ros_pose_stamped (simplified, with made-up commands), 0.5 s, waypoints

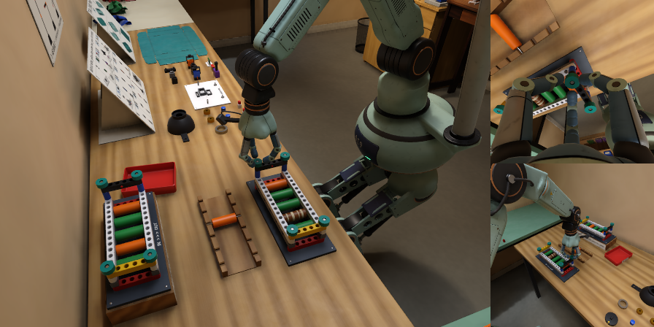R 453 147 108, 0 0 -100, -82 -58 0, 26, tips 0 -23 145, 18 10 144, -18 10 144. Base. Camera 647 838 683, -17 -75 -64, -97 25 -3
pose: {position: {x: 0.4527, y: 0.1466, z: 0.1078}, orientation: {x: -0.888, y: 0.460, z: 0.003, w: 0.001}}
gripper: {position: 0.0263}
thumb: {thumb_x: 0.0000, thumb_y: -0.0227, thumb_z: 0.1447}
index: {index_x: 0.0177, index_y: 0.0100, index_z: 0.1441}
middle: {middle_x: -0.0177, middle_y: 0.0100, middle_z: 0.1441}
base: {forward: 0.0000, left: 0.0000, turn_left: 0.000}

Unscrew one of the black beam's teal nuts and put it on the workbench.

pose: {position: {x: 0.4535, y: 0.1468, z: 0.1019}, orientation: {x: -0.888, y: 0.460, z: 0.002, w: 0.002}}
gripper: {position: 0.0346}
thumb: {thumb_x: 0.0000, thumb_y: -0.0231, thumb_z: 0.1468}
index: {index_x: 0.0200, index_y: 0.0115, index_z: 0.1464}
middle: {middle_x: -0.0200, middle_y: 0.0115, middle_z: 0.1464}
base: {forward: 0.0000, left: 0.0001, turn_left: 0.000}
